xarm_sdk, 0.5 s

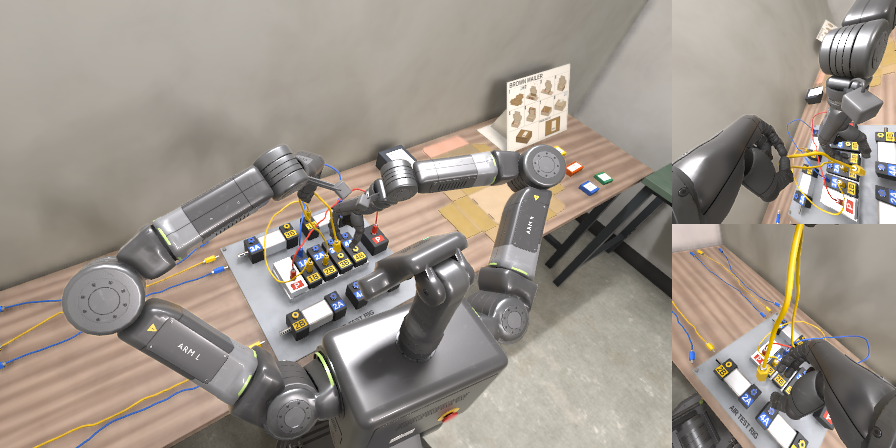R 350 -37 1086, -30 14 -94, 86 46 -21, 30, tips 15 25 124, 24 69 125, 6 70 125, -10 40 66, -21 39 60. L 388 47 1243, 15 -12 -98, -76 62 -19, 0, tips 18 -38 107, 19 -53 108, 7 -45 63, -10 -43 56, -22 -42 51. Base. Camera -171 291 1863, 56 -32 -76, -39 -92 10
right.set_servo_cartesian([350.1, -37.2, 1086.0, -167.7, -15.3, 114.9])
right.set_gripper_position(264)
right.move_thumb(15.5, 24.6, 123.9)
right.move_index(23.6, 69.3, 125.1)
right.move_middle(6.0, 69.5, 125.4)
right.move_ring(-10.0, 40.5, 66.1)
right.move_little(-21.5, 38.6, 59.9)
left.set_servo_cartesian([388.0, 47.0, 1243.4, -168.9, 0.3, -129.3])
left.set_gripper_position(0)
left.move_thumb(17.6, -38.3, 107.2)
left.move_index(19.0, -52.5, 108.4)
left.move_middle(6.7, -45.0, 62.5)
left.move_ring(-10.1, -42.7, 55.7)
left.move_little(-22.0, -42.0, 50.7)
base.move(0.0, 0.0, 0.0)

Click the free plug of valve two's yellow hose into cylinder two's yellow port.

right.set_servo_cartesian([350.5, -37.2, 1086.0, -167.7, -15.3, 114.9])
right.set_gripper_position(266)
right.move_index(23.5, 69.2, 125.0)
right.move_ring(-10.0, 40.6, 66.2)
right.move_little(-21.2, 38.6, 60.0)
left.move_thumb(18.4, -47.3, 101.5)
left.move_index(20.8, -43.9, 102.7)
left.move_middle(6.7, -44.7, 63.2)
left.move_ring(-10.7, -42.2, 56.3)
left.move_little(-21.6, -42.0, 50.6)
base.move(0.1, -0.1, 0.0)
